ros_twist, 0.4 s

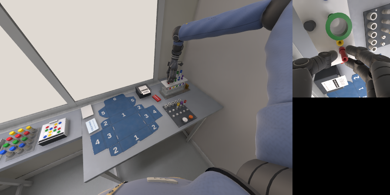R 829 -320 166, -16 15 -98, -99 1 16, 15, tips 0 -19 177, 15 18 178, -15 18 178. Base. Camera 139 -18 668, 70 -10 -71, -14 -99 0

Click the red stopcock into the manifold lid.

twist: {linear: {x: -0.007, y: -0.001, z: 0.027}, angular: {x: 0.00, y: 0.00, z: 0.00}}
gripper: {position: 0.016}
thumb: {thumb_x: 0.000, thumb_y: 0.000, thumb_z: 0.000}
index: {index_x: 0.000, index_y: 0.000, index_z: 0.000}
middle: {middle_x: 0.000, middle_y: 0.000, middle_z: 0.000}
cmd_vel: {linear: {x: 0.000, y: 0.000}, angular: {z: 0.000}}
